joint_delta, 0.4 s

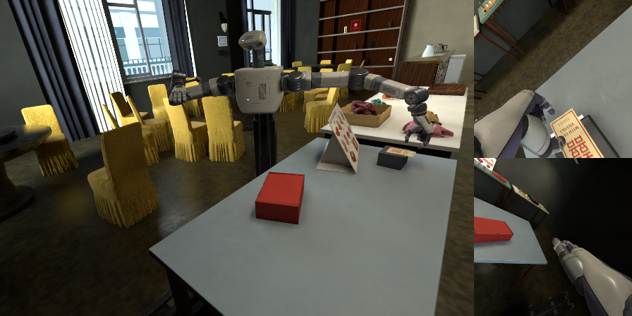R joints 50 74 -27 121 77 -62 18, 528 -289 357, 31 14 -94, 85 39 34, 30, tips 56 104 74, 27 143 97, 4 153 102, -17 145 98, -40 123 85. L joints 60 91 -76 52 94 -62 23, 337 803 129, -17 -30 -94, -46 -82 34, 29, tips 15 -16 124, 15 -77 125, 6 -44 75, -10 -40 66, -22 -39 60. Torso joints 693. Base. Camera 1611 313 597, -87 -28 -40, -27 96 -8

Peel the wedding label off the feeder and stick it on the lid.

R500500500500500500500501t500500500i500500500m500500500r500499501l500500500 L455470467466553565482501t500501500i500500500m500500500r500500499l500500499
